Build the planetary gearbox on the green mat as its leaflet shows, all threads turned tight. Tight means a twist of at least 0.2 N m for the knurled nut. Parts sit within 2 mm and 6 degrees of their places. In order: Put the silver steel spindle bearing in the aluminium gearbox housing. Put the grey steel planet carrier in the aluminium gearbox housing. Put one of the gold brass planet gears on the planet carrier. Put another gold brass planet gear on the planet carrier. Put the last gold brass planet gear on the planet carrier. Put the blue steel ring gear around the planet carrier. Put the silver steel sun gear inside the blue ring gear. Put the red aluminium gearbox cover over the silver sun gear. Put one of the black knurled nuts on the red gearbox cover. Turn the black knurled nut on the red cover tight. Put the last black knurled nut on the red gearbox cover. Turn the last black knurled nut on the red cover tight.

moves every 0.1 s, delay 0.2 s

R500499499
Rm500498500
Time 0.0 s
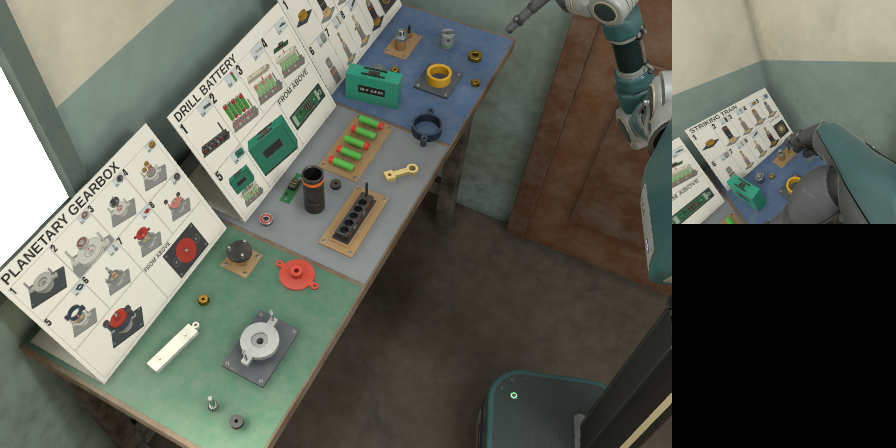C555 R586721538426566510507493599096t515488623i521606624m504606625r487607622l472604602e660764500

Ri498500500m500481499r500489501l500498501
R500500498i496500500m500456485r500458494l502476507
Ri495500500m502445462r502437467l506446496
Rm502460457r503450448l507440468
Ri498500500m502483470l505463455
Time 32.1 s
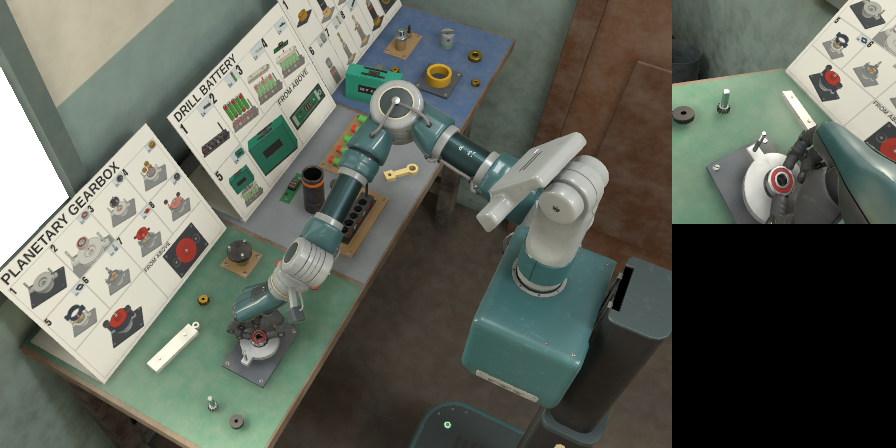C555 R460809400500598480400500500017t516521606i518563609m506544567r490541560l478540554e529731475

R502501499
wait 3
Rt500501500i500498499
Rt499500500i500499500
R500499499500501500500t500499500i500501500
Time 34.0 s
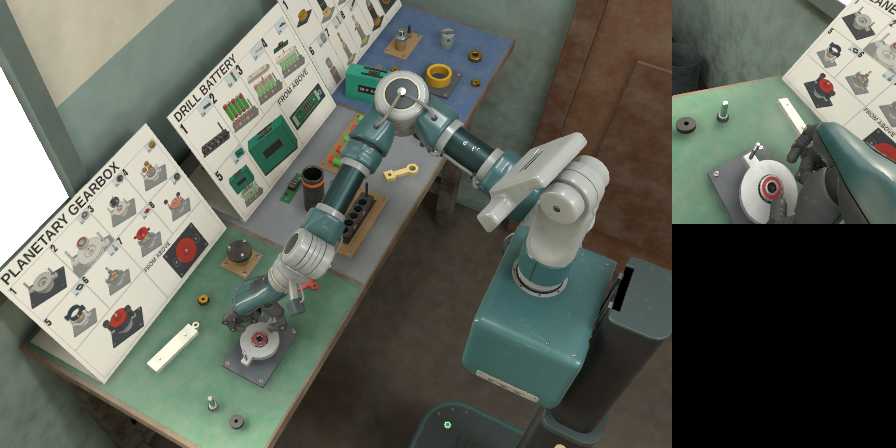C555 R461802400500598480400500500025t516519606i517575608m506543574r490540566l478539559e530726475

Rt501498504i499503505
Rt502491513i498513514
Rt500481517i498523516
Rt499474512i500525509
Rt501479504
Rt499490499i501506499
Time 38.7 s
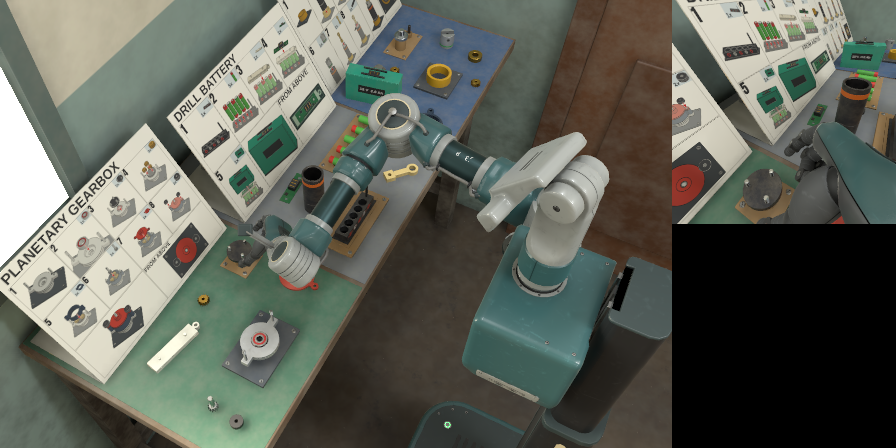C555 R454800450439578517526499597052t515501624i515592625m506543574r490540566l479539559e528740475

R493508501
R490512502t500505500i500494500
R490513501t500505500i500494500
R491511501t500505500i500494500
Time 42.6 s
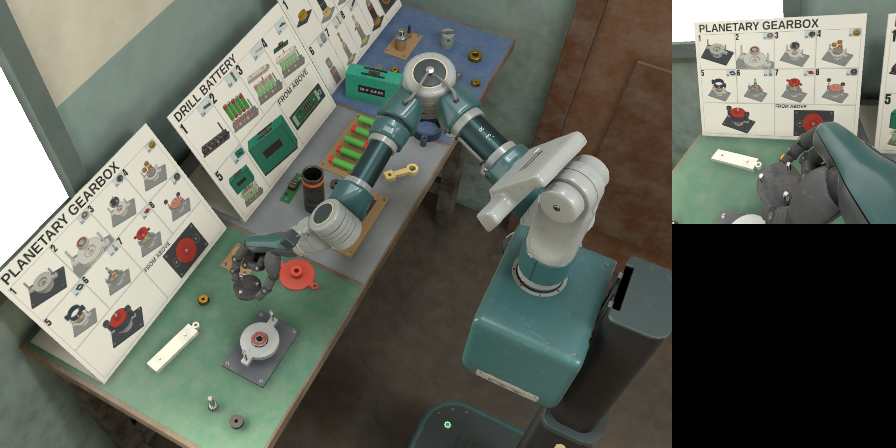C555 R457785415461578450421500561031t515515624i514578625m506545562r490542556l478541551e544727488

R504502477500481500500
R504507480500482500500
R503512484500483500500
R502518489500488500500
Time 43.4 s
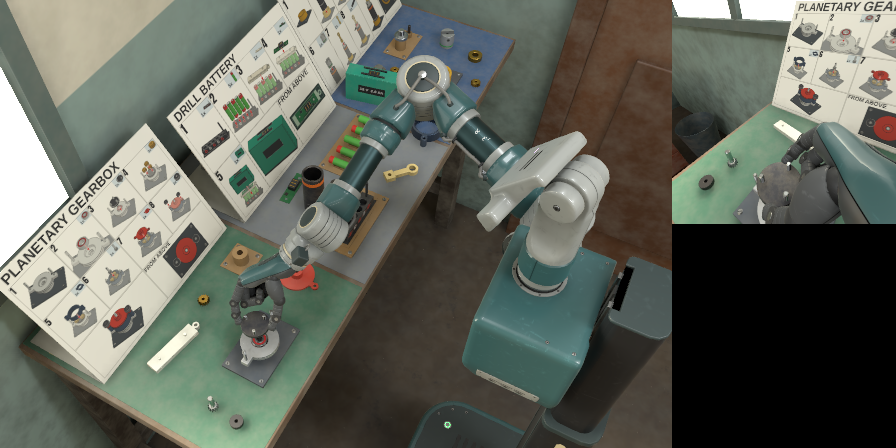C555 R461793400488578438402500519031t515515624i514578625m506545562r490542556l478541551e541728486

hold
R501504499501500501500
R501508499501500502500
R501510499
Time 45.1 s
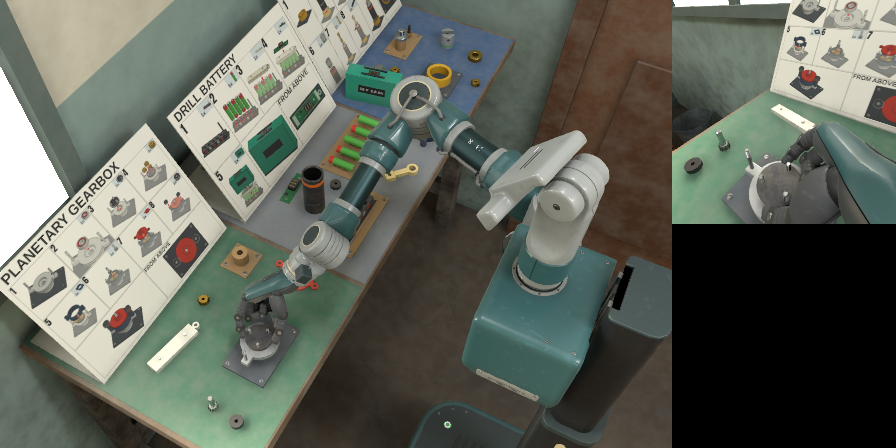C555 R461805400487578439402498519032t515514624i514578625m506545562r490543556l478541551e540740487

Rt500499500i500502500
R501499498500500501500t500498500i500503500
R501495497t500494500i500507500m500499504r500499504l500499502
R501490497t500495500m500498507r500498505l500498505
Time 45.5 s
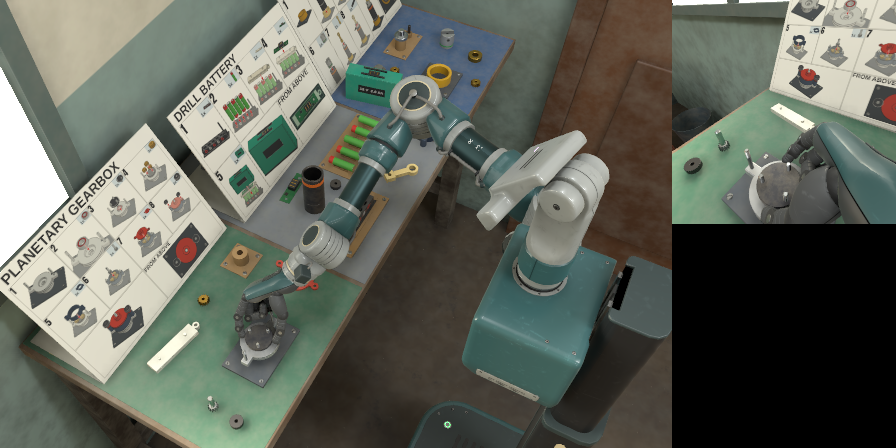C555 R461805400487578438402499519036t515512624i514580625m506545562r490543556l478541551e540739486

R501484498m500498507r500497507l500499504
R501482498501500500500t500499500i501501500m500500506r500499508
R500488499m500500505r500500505l501500502
R500496499
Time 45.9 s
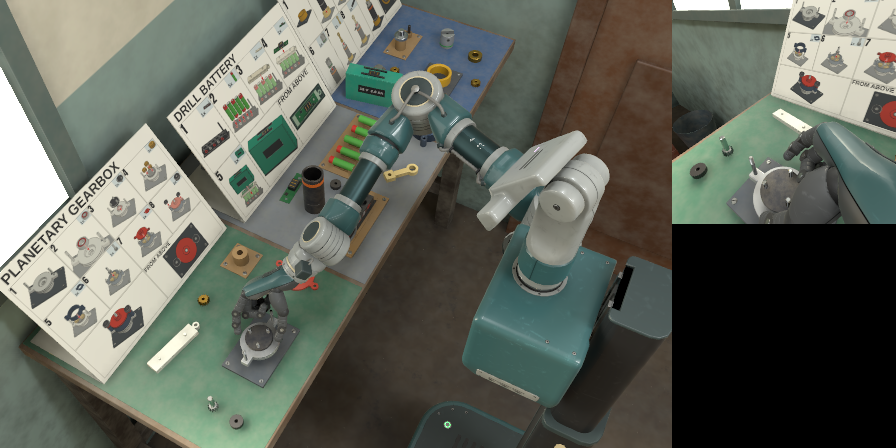C555 R461800400487578438402499519043t515507624i514586625m506543570r490540562l478540556e540737487

Rm500500502l500500502
Rl500500502
R500498500t500503500i500498500l500499502
R498491505500505500500t500505500i500495500
R496483512500511500500
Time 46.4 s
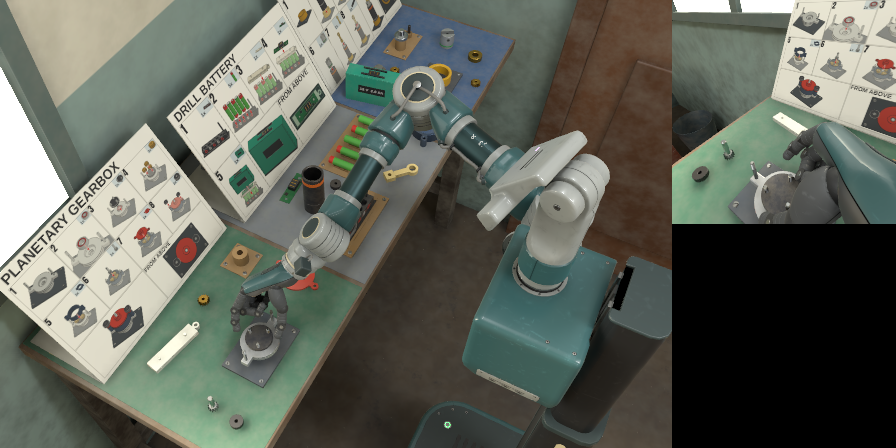C555 R461799400487578439402499519043t515507624i515586626m506543574r490540566l478540558e540734486

R492481520500515500500t500504500i500495500
R489484526499517500500t500503500i500496500
R485490531499519500500t500503500e506499504
R484497532500519500500t500503500i500496500r500500499e503502502
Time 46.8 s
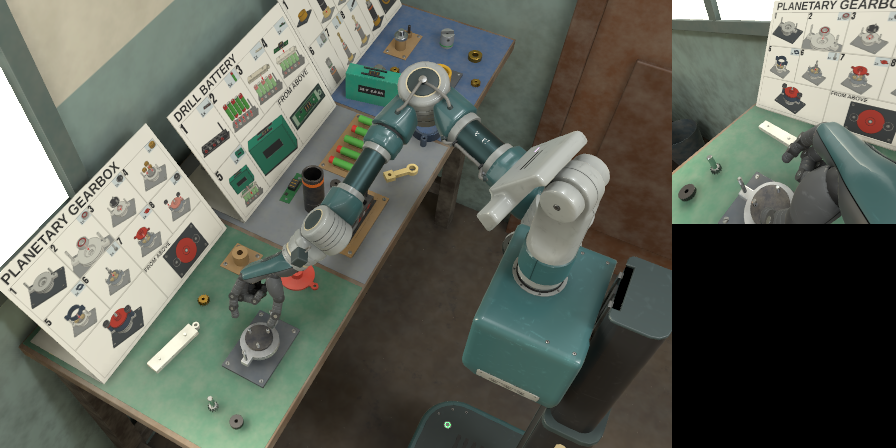C555 R459793405479578441405499532036t515512624i515581626m506543574r490540566l478539559e543732488

R482504531500519500500t500501500i500499500r500500499e499507500
R481509529500519500500t500503500i500497500e495511498
R480515526500520500500t500501500i499501500r500500501e491514495
R480520522500520501500
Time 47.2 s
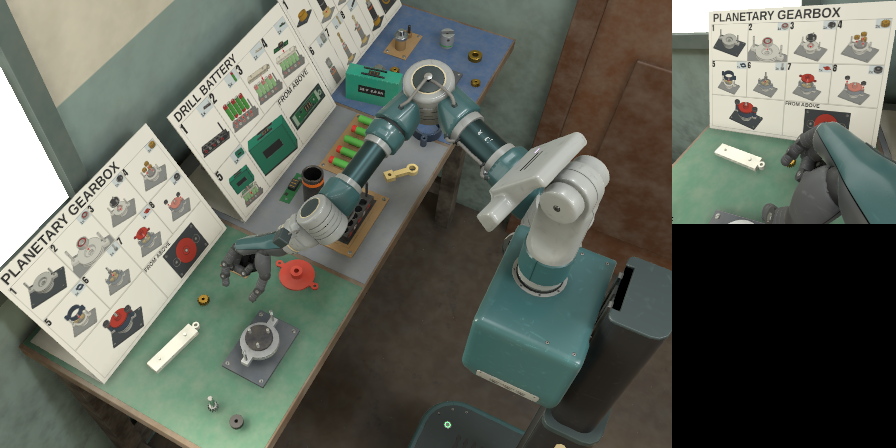C555 R451791420463577448418499557030t515515624i515577626m506543574r490540566l478539559e544733489

R480525515500519501500t500499500i500502500
R480526508499518500500
R483526500499514500500
R487521495500509500500
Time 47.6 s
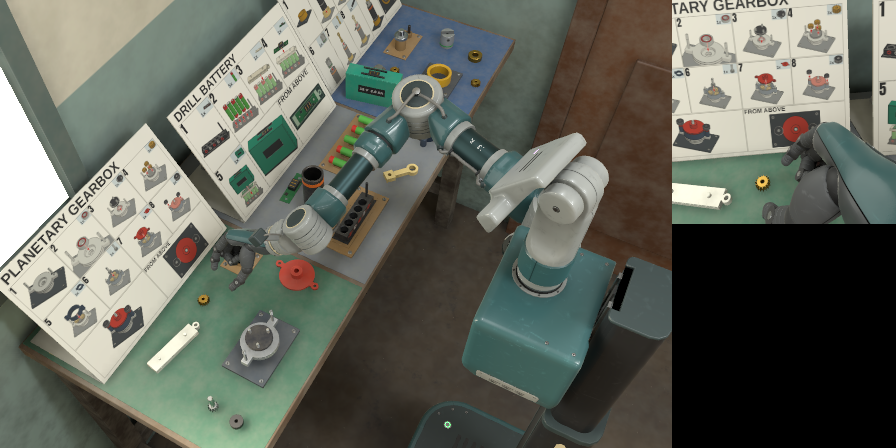C555 R442799431450577461438499578030t515516624i515578626m506543574r490540566l478539559e539740486

R494512495501504500500
R498504497
hold
hold
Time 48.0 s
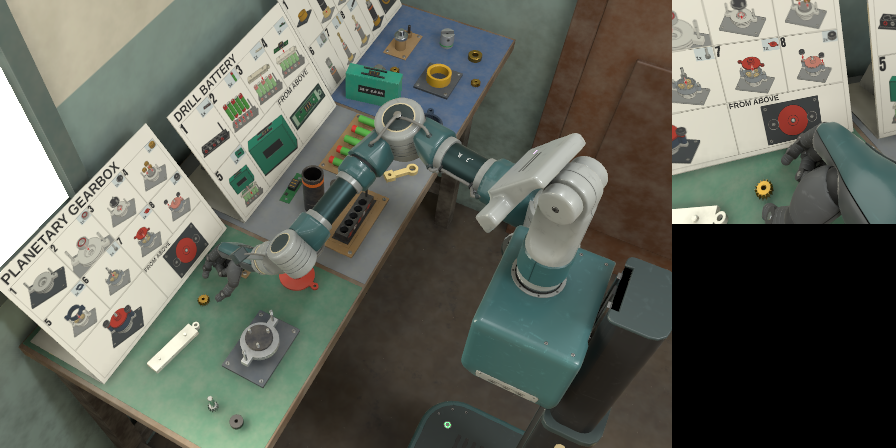C555 R436808430445577468450500586031t515515624i515578626m506543574r490540566l478539559e532747479

R497505496t500503500i500497500
R493511494t500505500i500495500
R491513493t500505500i500495500
R492512493t500504500i500494500
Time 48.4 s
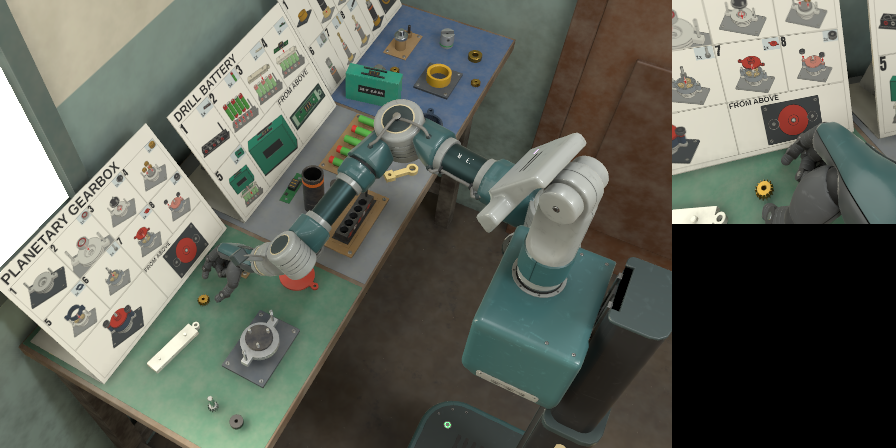C555 R435809430445577468450500586030t515516624i515578626m506543574r490540566l478539559e532748479

R494510494t500504500i500494500
R495508495t500504500i500494500
R497504497t500504500i500494500
Rt500504500i500494500
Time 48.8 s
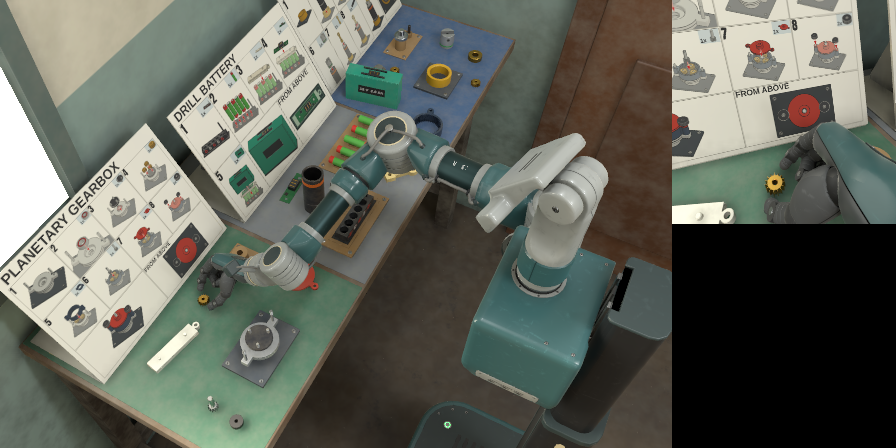C555 R432815428445577468449500586021t515521624i515571626m506543574r490540566l478539559e529752475

Rt500504500i500494500
Rt500505500i501493500
Rt499505500i500495500
Rt500504499i501495498r500500499
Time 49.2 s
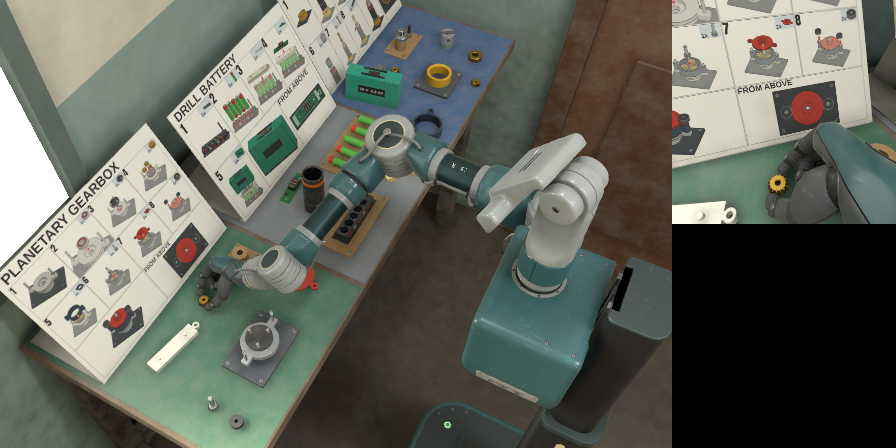C555 R431816427445577468449500586013t515525625i515564626m506543574r490540566l478539559e528753474

Rt500508498i501491497m500500498r500500497l501501498
Rt501512496i502488495m500500497
Rt500507498i500494498m500500497r500500497l501501497
R501493498500501500500t500506499i500496499m500500497r500500497
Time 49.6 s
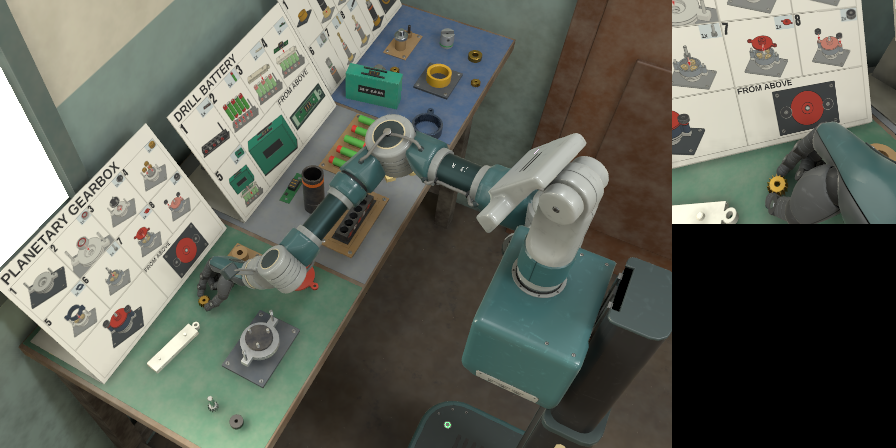C555 R431816427445577468450500586012t515526625i516561626m506543574r490540565l479539559e528753474

R503485496500502500500m500500497r500500497l500500498
R508477490500504500500i501495499m500500497l500500498
R515473484500506500500m500500497r500501498
R522471476500507500500i501494498
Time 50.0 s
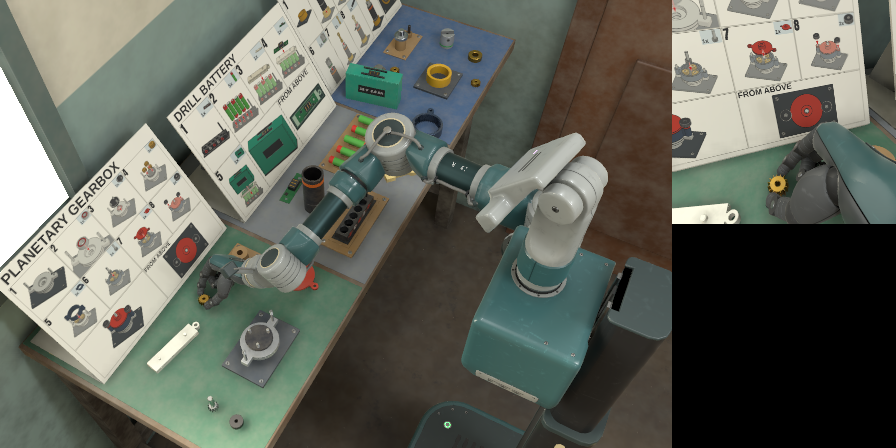C555 R431813427444577468451500587012t515526624i515562626m506544570r490540562l479540556e528751474

R526471471500509500500t501507498i501492498m500500498r500501498l500501499
R530475467501510500500t501508498m500501498l500501498
R532479465501509500500t501510497i501491497m500501498r500501498e485490479
R533483464500509500500t501511498i501489497m500501498r500501498l500501498
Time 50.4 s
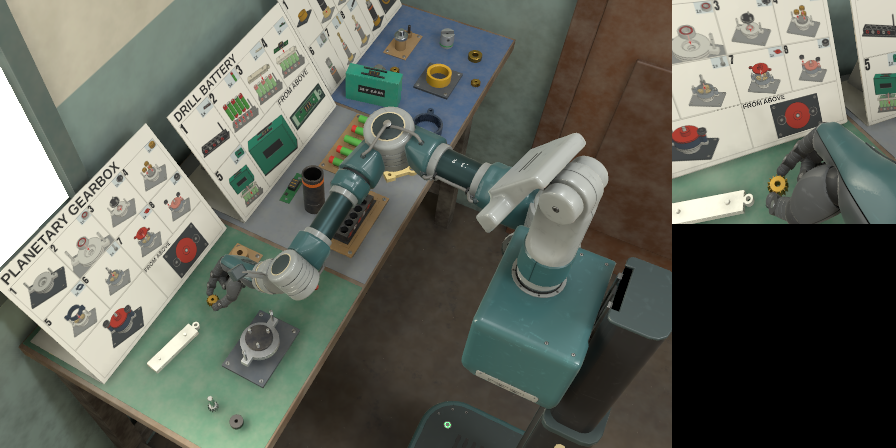C555 R440801418441577474460500592011t515526625i516562626m507544567r490541560l479540554e526746472

R533486464500509500500t501511497i502488496m500500498e483492473
R532493465500509500500m500500498r499501498e483495470
R528499469500508500500e485503470
R519508479500506499500e491516480
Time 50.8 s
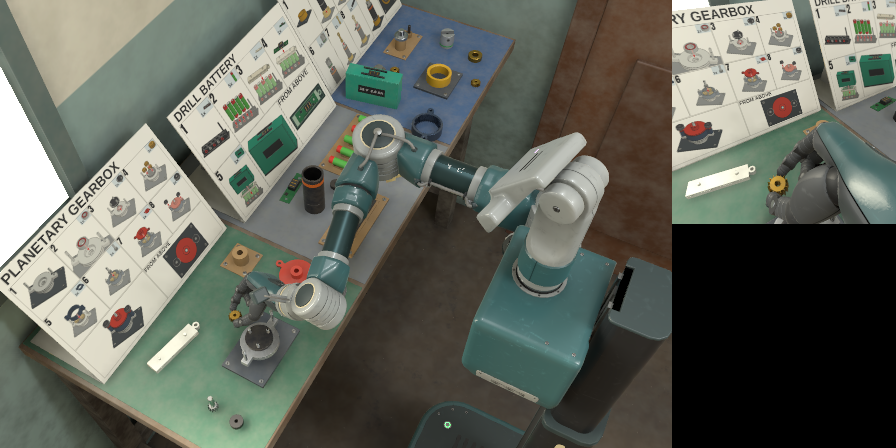C555 R453793404438576483473500596011t515527624i515561626m507545564r490542557l478542552e519742462

R510514489500504499500e496520490
R504510496t501510498i501491497
Rt501506499i500495499
R501500499i500496499m500500502r500500501l501499501
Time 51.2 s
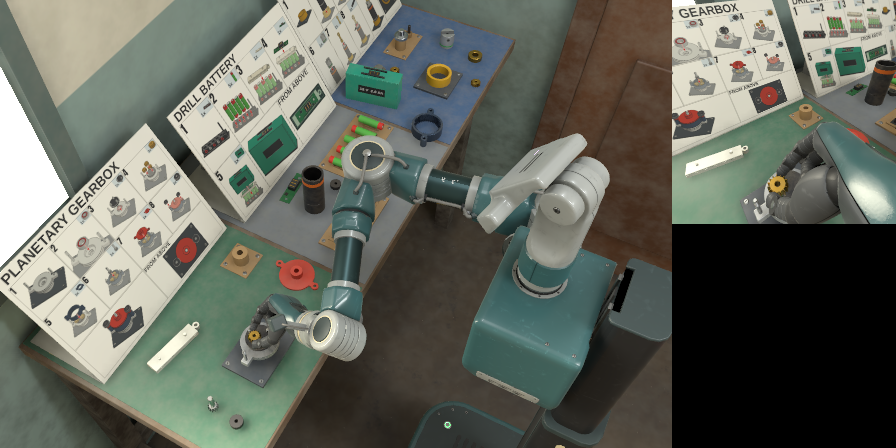C555 R462795396437577489482500598012t515526624i516561625m507545563r490543556l478542551e515746454

Rt501506499r500499502
R501501499m500499503r500499502l501499502
R501505499t501505499
R501509499e501511500
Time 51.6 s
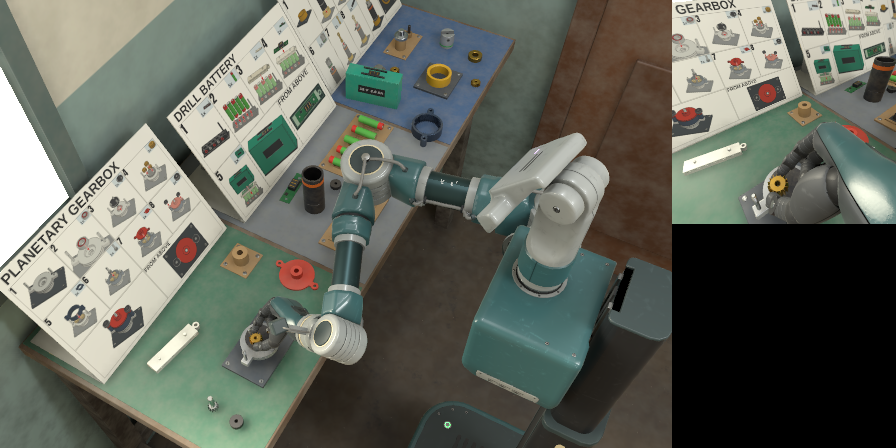C555 R462796395437577489483500598012t515527624i515562626m507545564r490542557l479541552e515747453

R500509499e502517500
R500507500e502515500
R501508500e502510501
R501509499
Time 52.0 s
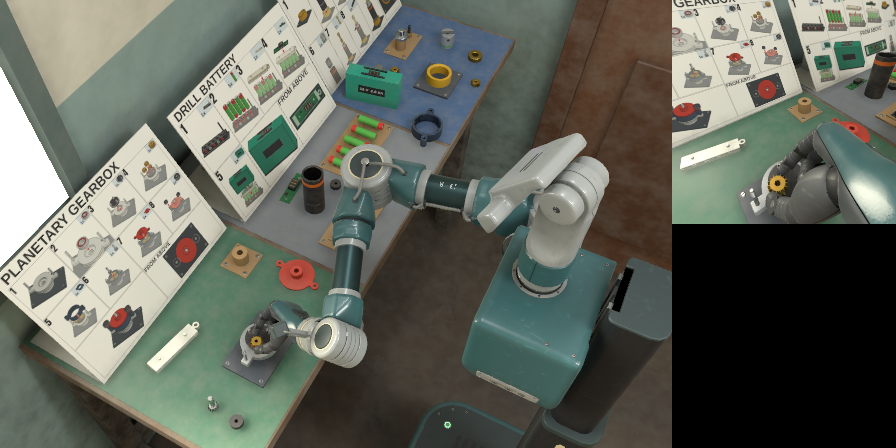C555 R462799395437577489482500598011t516527624i515562626m507544566r490542559l479541553e515751453

hold
hold
hold
R500500499t500502499i501497499
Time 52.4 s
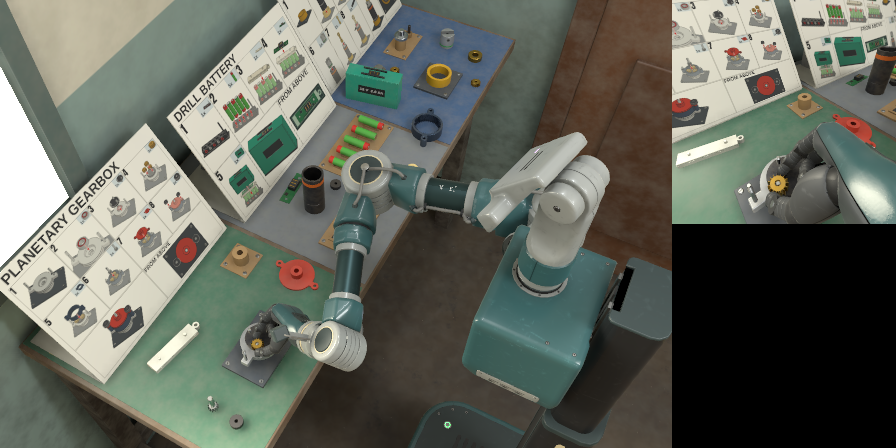C555 R462802395437577489483500598011t516527624i515562626m507544566r490542559l479541553e516754453

Rt500499500i500499500
R501500499499501500500i500501500
R501500499t500499500i499502500
R501500499500500500500t500498500i499503500
R500499499501499500500t500497500
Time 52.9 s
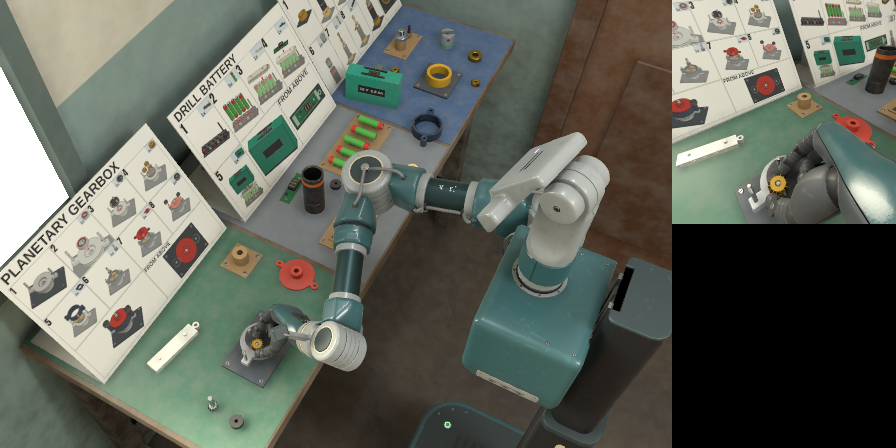C555 R462802395437577489483501599014t516525624i515563626m507544566r490542559l479541553e516754453

R501495499t500496500i500509500m500500502r500500502l500500502
R501490499t500498500m500498504r500498503l500498503
R501484500t500501500i500504499m500498504r500498504l501498503
R501482500t500501500m499500505r500498503l501499503
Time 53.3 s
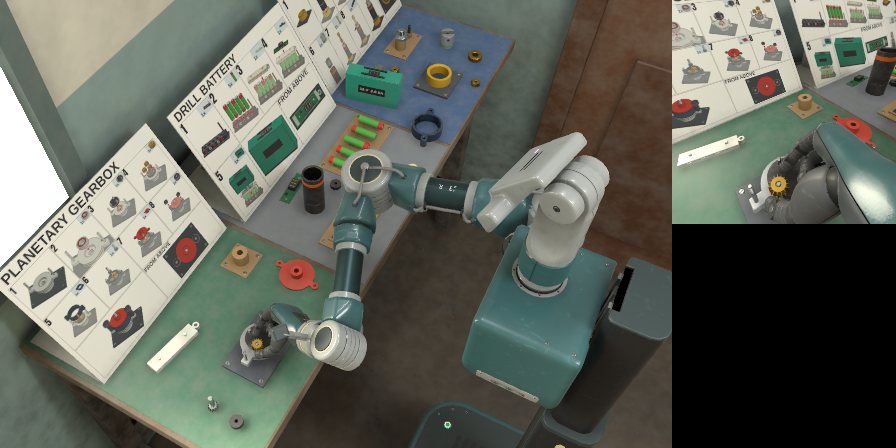C555 R462801395437577489482500598020t515522624i515569626m507544567r490541560l478541554e516754453

R500488499i500499500r500500502
Rr500500502l500500502
Rm500501502r500500502
R501500499r500500502l500500502
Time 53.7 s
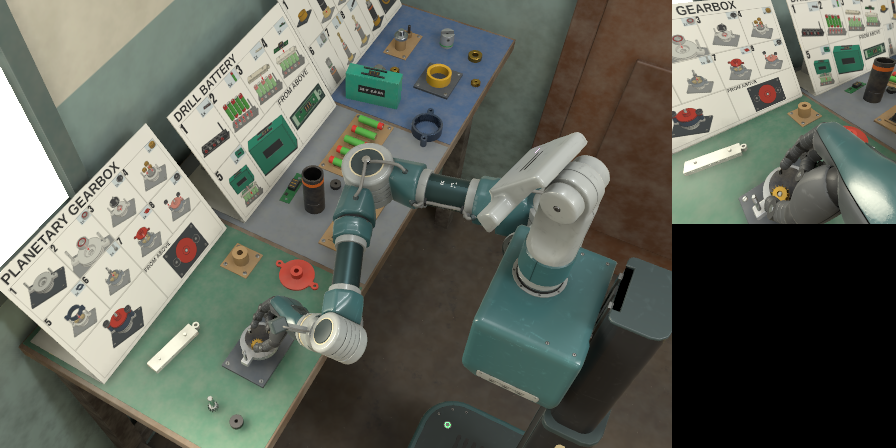C555 R462795395437577489482500598020t515523624i515572625m506543573r490540564l479539558e516751454

hold
Rr500501501
R503496505t500494500i500506500e501492504
R508488514501501500500t500493500i500507500e504477514
R513481526501502499500
R516478535500502498500
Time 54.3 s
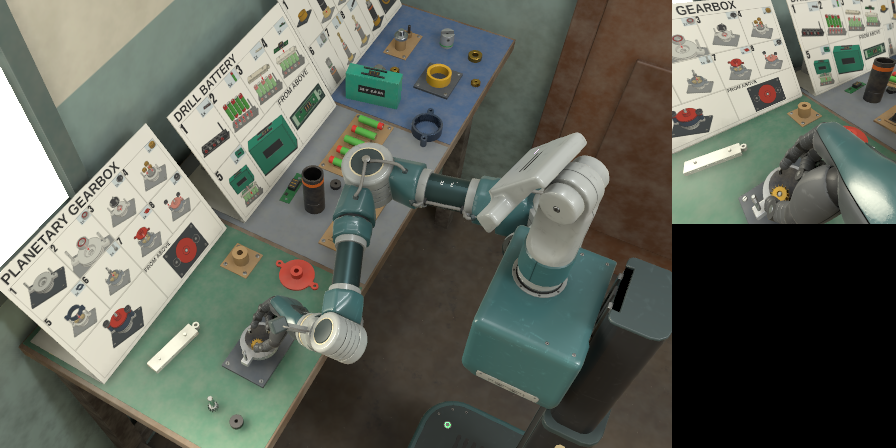C555 R462795396437577489483500598022t515521624i515573625m506544574r490540566l479539560e516749454

R519479541500503497500e521439528
R520481545500503497500e527438531
R521481546501504498500e533471539
R521486547500503497500e536494540
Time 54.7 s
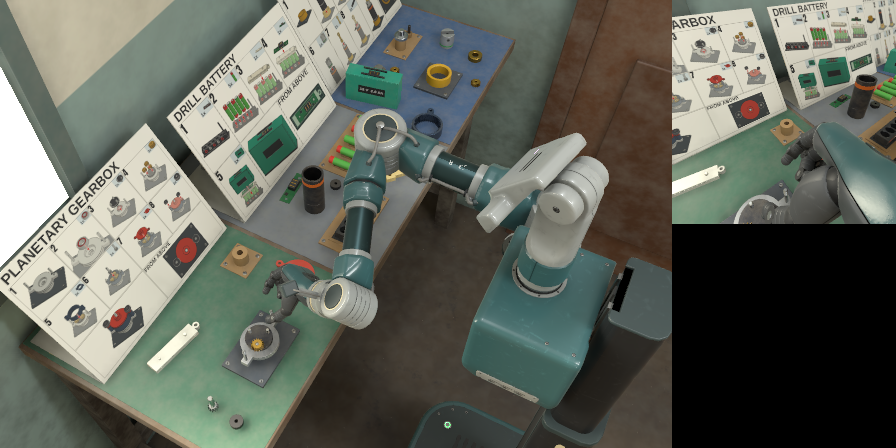C555 R468787410438578491485500599030t515516624i515578625m506544574r490540566l479539560e522733466

R521486547501503497500e539493538
R521488547501503497500e543493536
R521490546501503498500e546494534
R521491546500503498500
